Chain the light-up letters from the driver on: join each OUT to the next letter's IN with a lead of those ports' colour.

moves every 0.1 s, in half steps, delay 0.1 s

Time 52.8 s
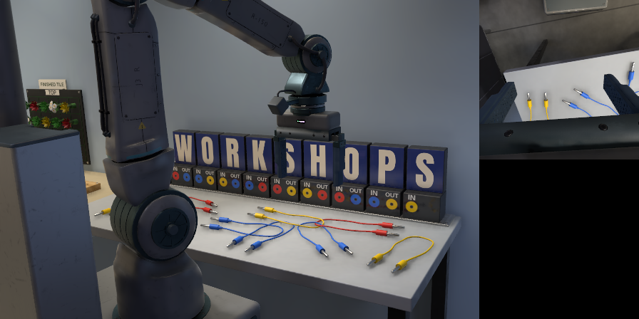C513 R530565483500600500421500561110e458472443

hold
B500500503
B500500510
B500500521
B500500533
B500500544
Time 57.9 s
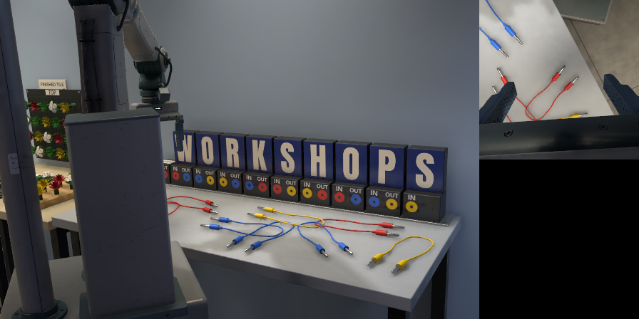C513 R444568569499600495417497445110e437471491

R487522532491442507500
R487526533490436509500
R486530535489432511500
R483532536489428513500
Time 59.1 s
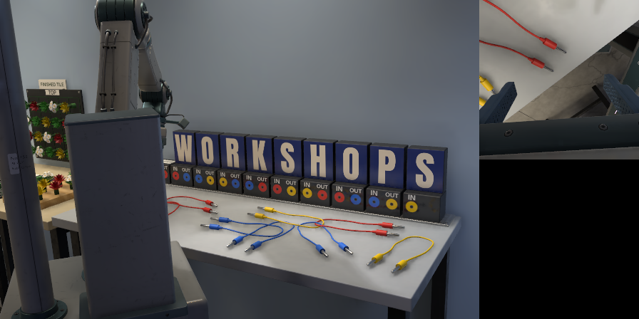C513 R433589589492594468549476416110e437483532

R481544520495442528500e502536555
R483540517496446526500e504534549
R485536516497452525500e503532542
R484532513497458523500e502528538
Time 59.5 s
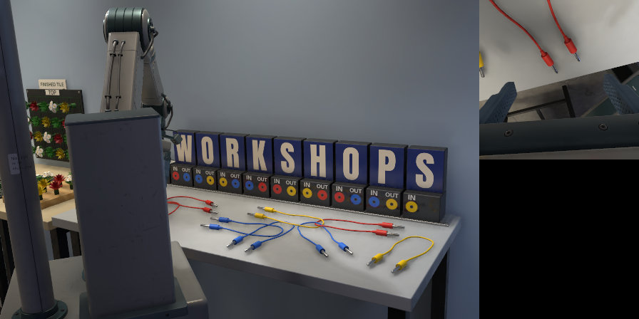C513 R430598593489591460582486444110e437490544

R487528510498466521500e503524531
R491522507500472517500e501520524
R493518506499478513500e502516518
R494512504499486508500e501512513
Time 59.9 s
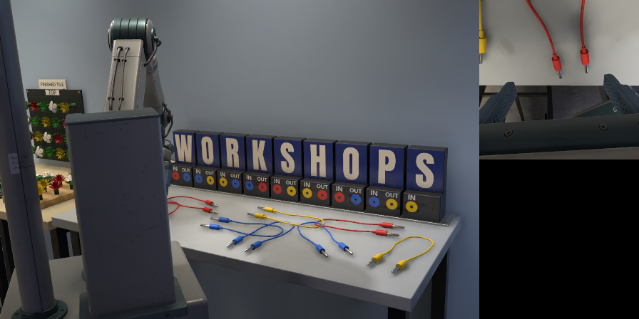C513 R427603595486589456593497465110e438495550

R497506503500492506500e502506507
hold
hold
R497516486501500498460
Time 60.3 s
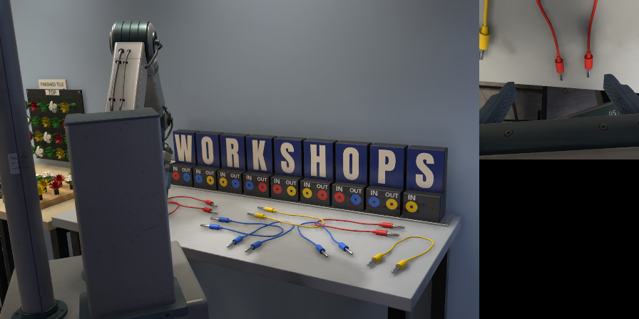C513 R427604595485588455595500470110e438497552

R493536474501500498460
R491554468500500500460e512510509
R493560474500500500468e519516516
R498552484e519518518
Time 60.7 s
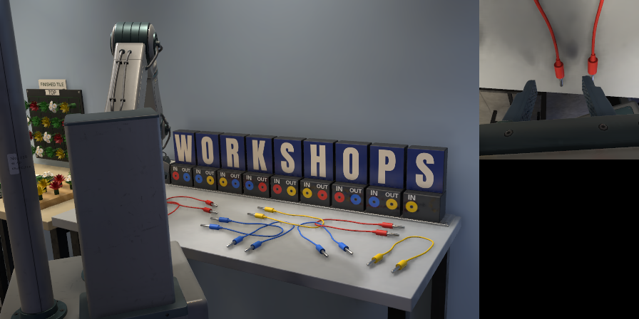C513 R425612590486588455595500470042e438497553

R497534492e512514513
R499518497e508508507
Re504502501
hold
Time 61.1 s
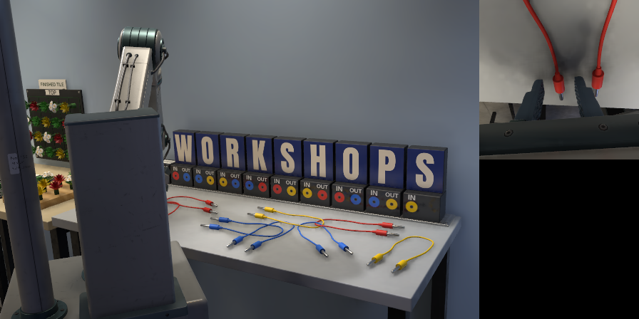C513 R425619589486588455595500470038e441500556

hold
hold
R500502500
R499506502
R499510502
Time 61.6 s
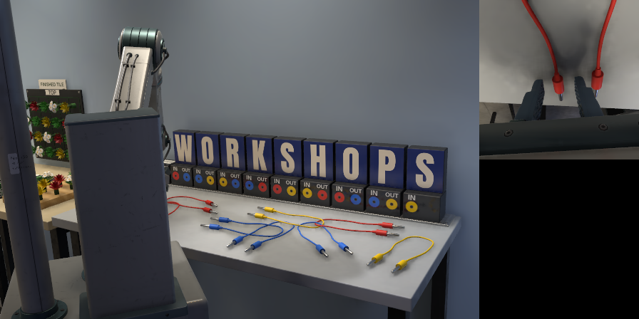C513 R425619589486588455595500470038e441500556

R500512500
R500510500
R500500500
hold
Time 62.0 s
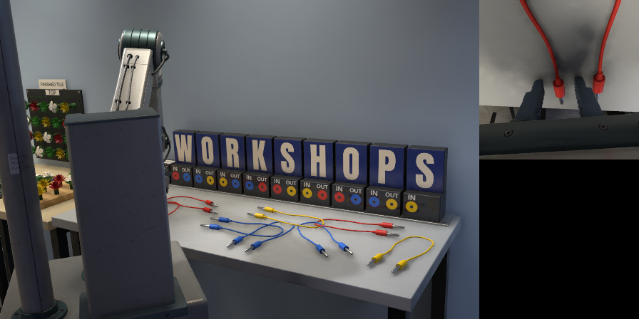C513 R425620589486588455595500470038e441501557

hold
hold
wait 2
R501500498500500500462
hold
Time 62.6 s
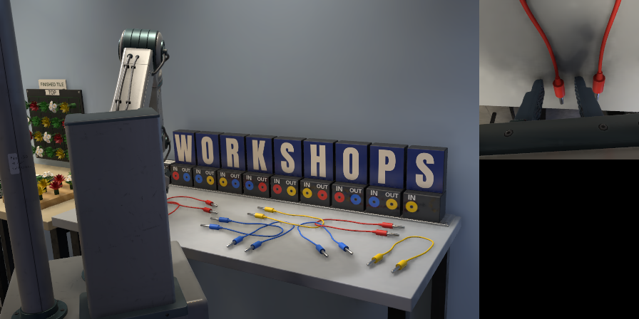C513 R425620589486588455595500470038e441501557

hold
hold
hold
hold
R498476506500510500500
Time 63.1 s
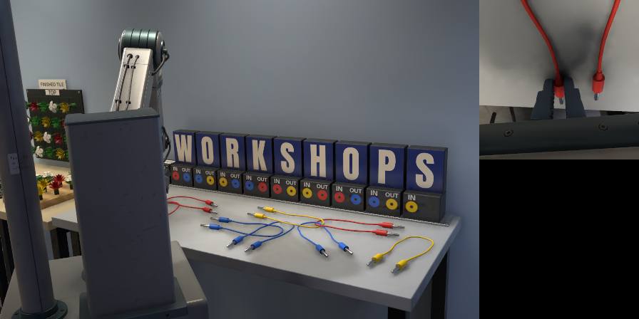C513 R425620589486588455595500470012e441501557

R493454512500526500500
R487442527502550501500
R483446543499572502500
R479456558499584502500
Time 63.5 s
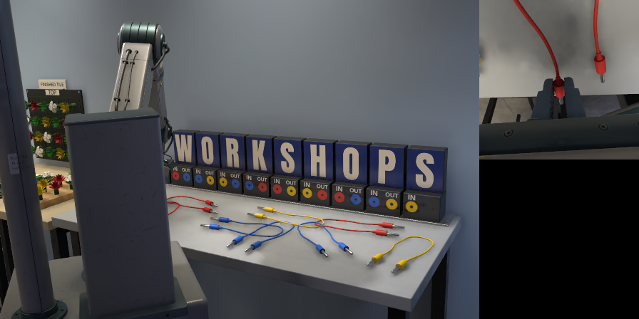C513 R423612593476589461585500448013e442498553

R479468565499588502500
R476478570500588500500
R479484575500588500500
R479490575502588501500
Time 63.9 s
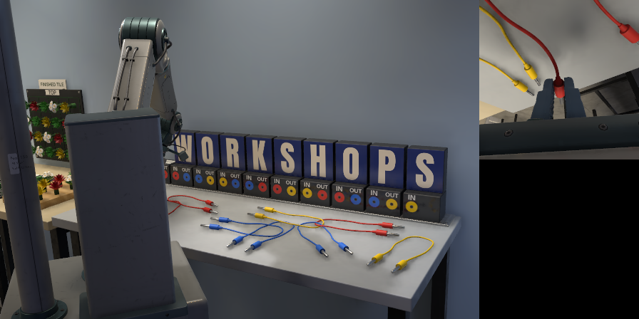C513 R419605606457588481540500408013e444495550

R481494576502588501500e480492492
R481496574499588502500e472494495
R484500578499588502500
R487502577500590500500
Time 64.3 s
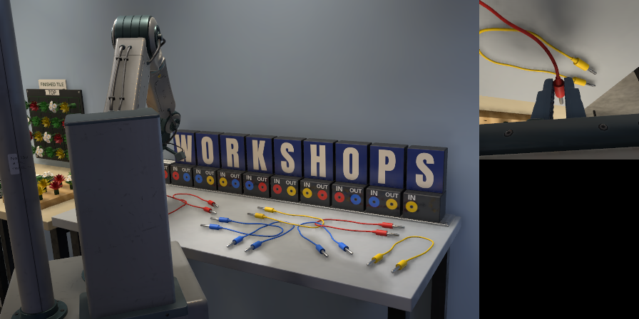C513 R415604622454588509479499402013e440494549

R489502575500590500500
R490504574500588500500
R492506574500588500500
R495508573500588500500
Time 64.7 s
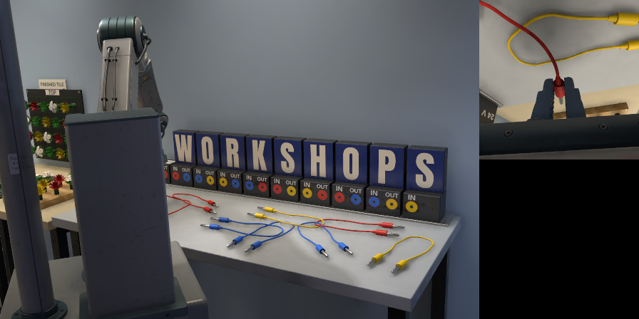C513 R413605637468589534426499433013e432494549

R497510572500590500500
R502512570498590499500e362554516
R505514569498588499500e349578517
R508514566499586497500
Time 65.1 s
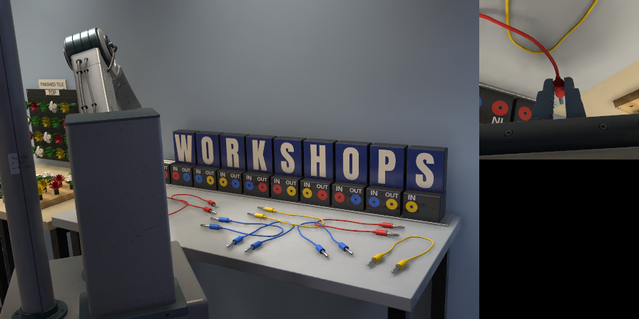C513 R413607651494589546401499489013e411501552

R512514563499584497500
R515514555501572498500
R516516547501558498500
R518514537500540500500
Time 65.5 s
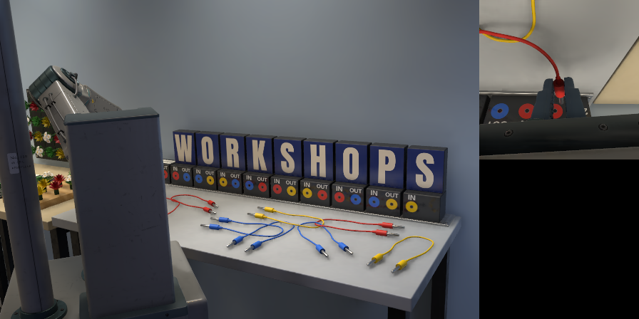C513 R415609663519588543409500541013e388522557

R516512530500524500500
R510508517
R505504504500504500500
hold
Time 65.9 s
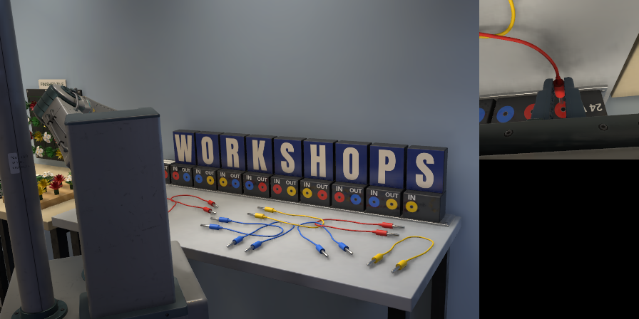C513 R418611668525588539416500554013e386534562

hold
hold
R506498511
R511496522
R513498522
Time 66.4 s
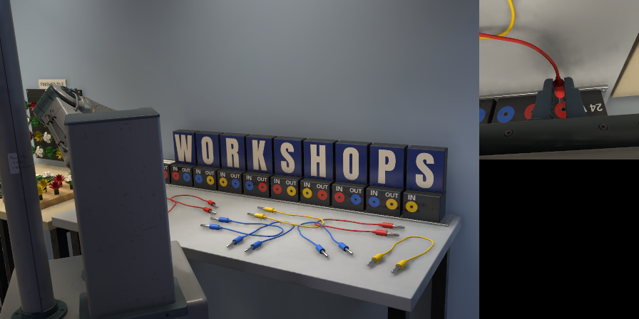C513 R418611669526588539416500554013e387534563

R510500517502500501500
R507500514
R509500514
R510498513
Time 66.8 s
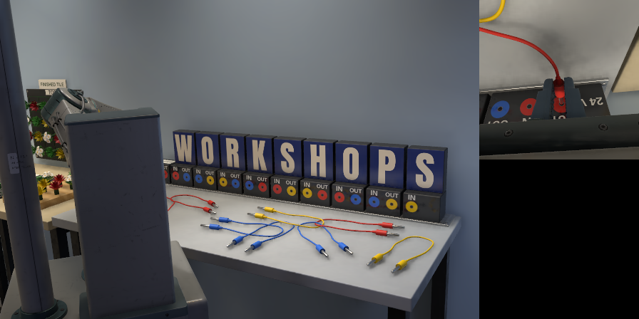C513 R420611673525588540416500554012e390536566

R507498509
hold
hold
hold
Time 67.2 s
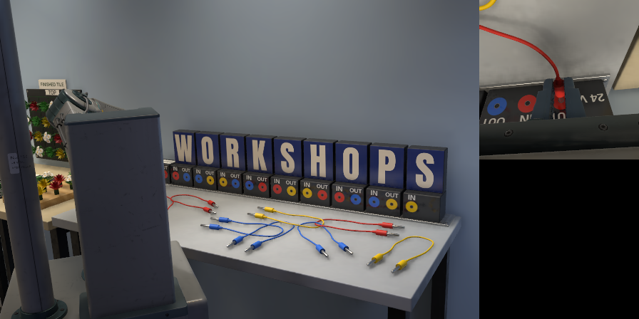C513 R421611675525588540416500554012e392537567

hold
R506500507
R509500514
R514500519
R514498519
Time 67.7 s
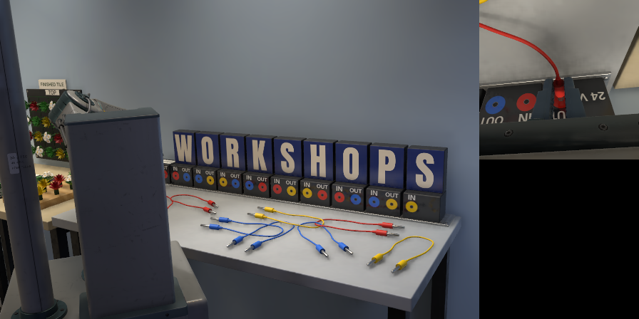C513 R422611676525589539416500554013e393538568

R516498524
R519498529
R519496527
R520496525
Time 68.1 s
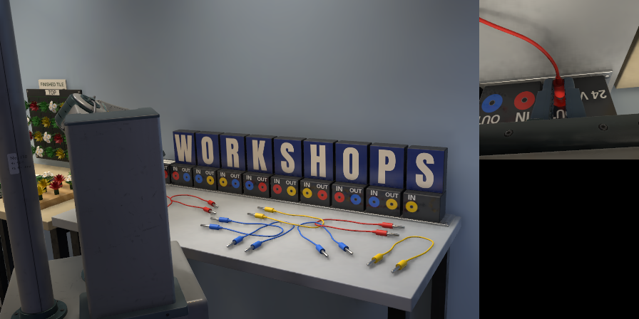C513 R423611678525589537416500554013e396540570

R524496531
R526496536
R523496533
hold
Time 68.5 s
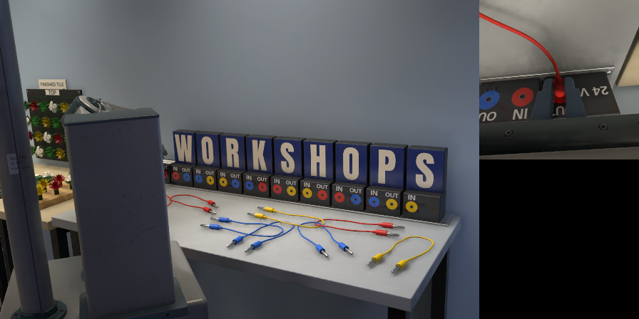C513 R424612680524590537416500554013e399542572

hold
R514494519
hold
R515494521
R516494524
hold
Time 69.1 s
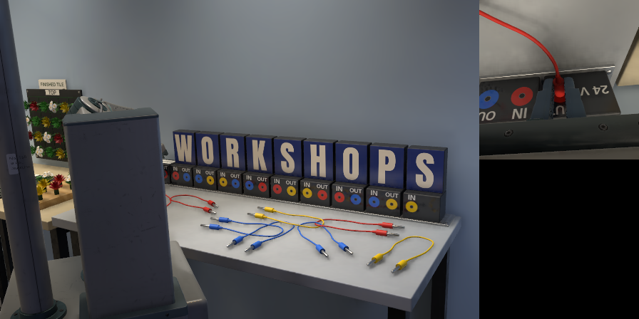C513 R424612680524590537416500554013e400543573

hold
R509494510
R502496501
R501496498
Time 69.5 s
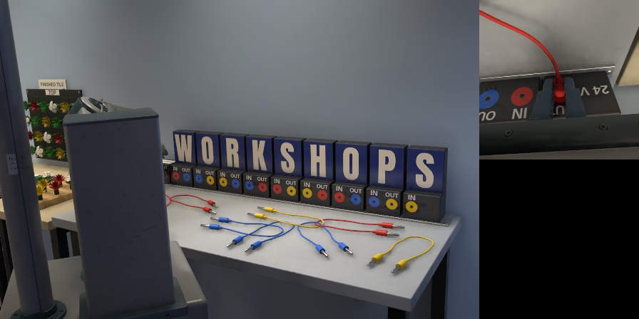C513 R424612680524590537416500554013e400543573

R499494497
hold
R501494498
R501494498
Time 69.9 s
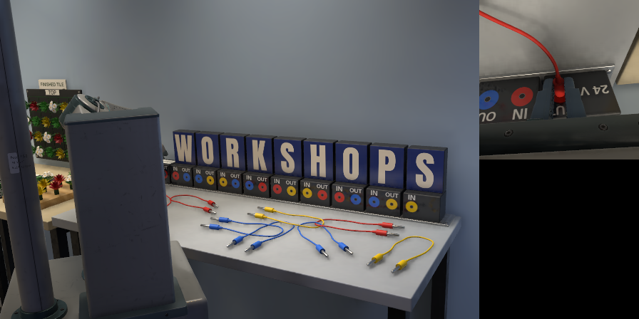C513 R425612680524589539416499554013e398541572

R501498498500500500500 B500500500
hold
hold
hold
R501498498500500500525
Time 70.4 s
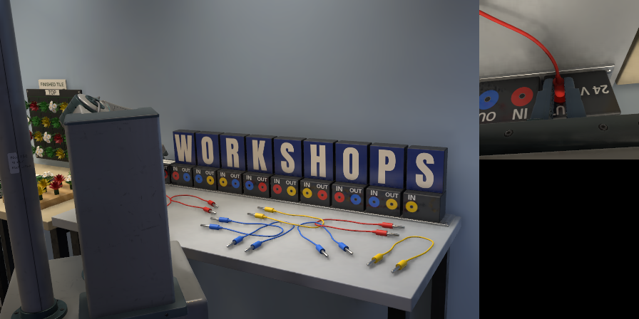C513 R425612680524589539416499554013e398541572

hold
hold
hold
R498492495501504498500
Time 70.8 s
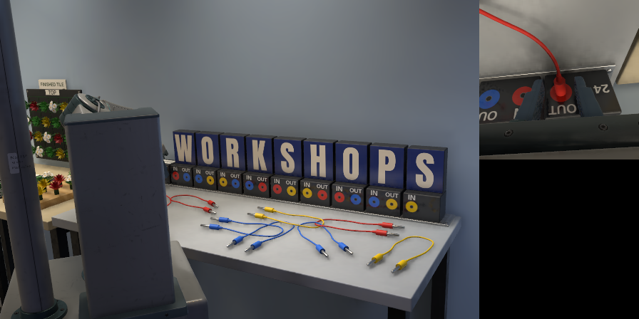C513 R425611680524589539416499554038e398541572

R495472479501512496500
R495454457501526498500
R501450432500552500500
R511462414497574501500
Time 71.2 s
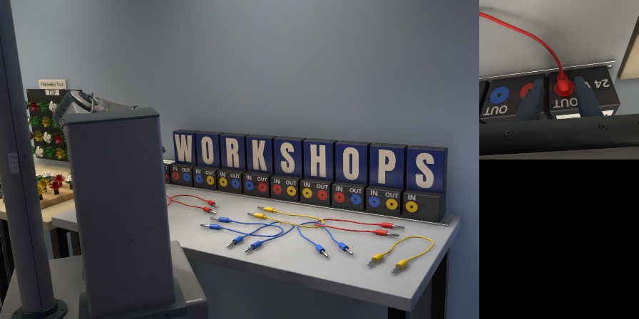C513 R424606676528588538420500561038e394537568

R516476405498586499500
R519488402498590499500e459516479
R523496399498590499500e467518485
R520500400497590501500e478518491
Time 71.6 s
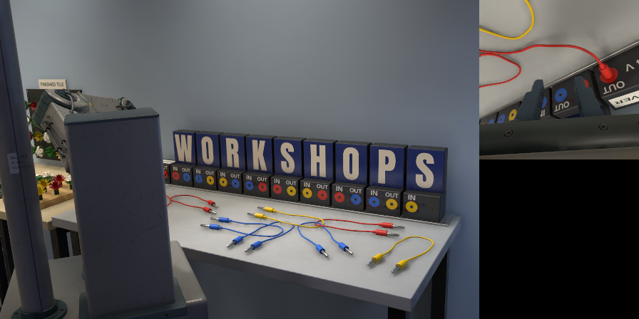C513 R427600658543588518464499593038e384536562

R520504400497590501500
R518506400497590501500
R518508400497590501500
R516508401497590501500
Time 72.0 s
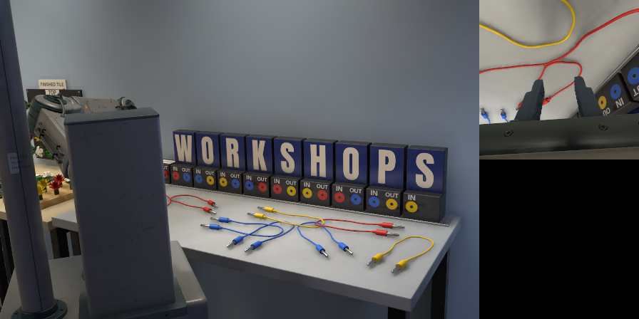C513 R431600638545589490524499597038e380539560

R512508404496590500500e499508502
R508508404496590500500
R508510404497588501500
R506508408498584499500
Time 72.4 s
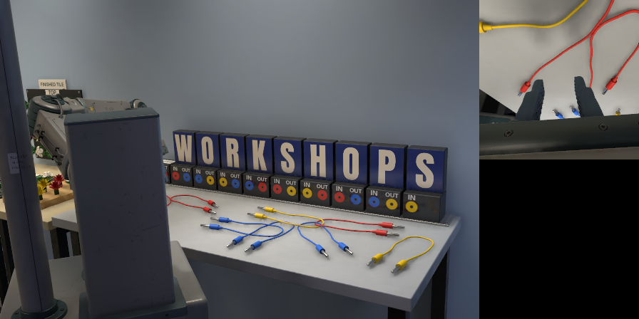C513 R433602619530589465577500564038e379539560

R506508419498576499500e497496497
R503508432498564499500e497498497
R503506449500546500500e497498497
R503504467499526502500
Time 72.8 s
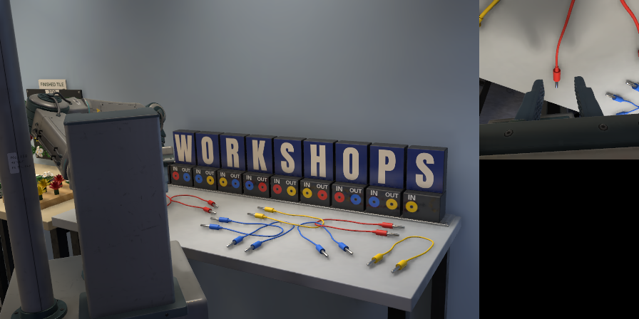C513 R435604602508589455599499516038e378537558

R502502484500512500500
hold
hold
hold
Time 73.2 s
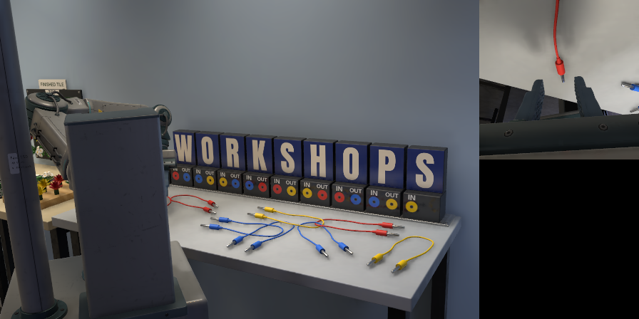C513 R435604597502589455600500503038e378537558

R501510492497496501500
R501524481497494501500
R501542470497492501500
R502552468498490499500
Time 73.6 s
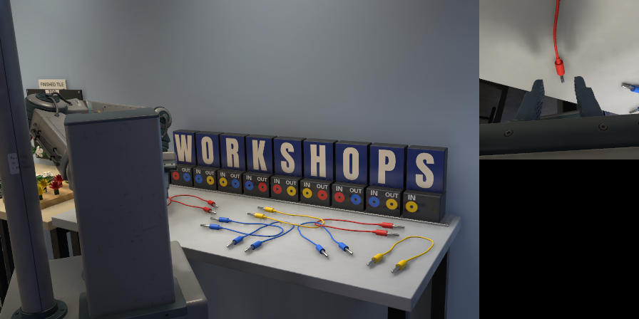C513 R435606596502589454600500505038e377538558

R501554475498490499500
R502548484498492499500
R501536492499496502500e496522505
R501524496
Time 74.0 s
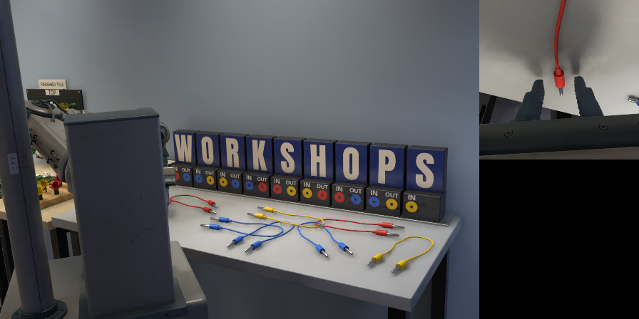C513 R436617591506588453599500512038e374542557

hold
R500506500
R500506500500500500462
hold
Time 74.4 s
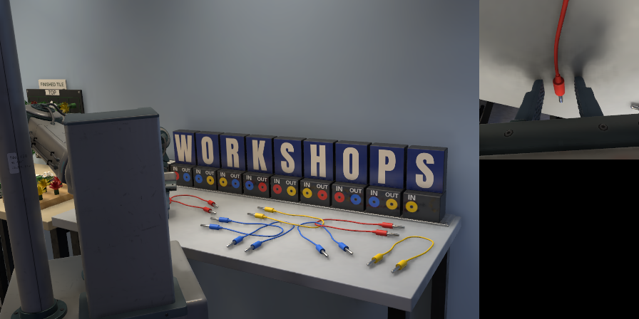C513 R436619590505588453599500512038e374543557

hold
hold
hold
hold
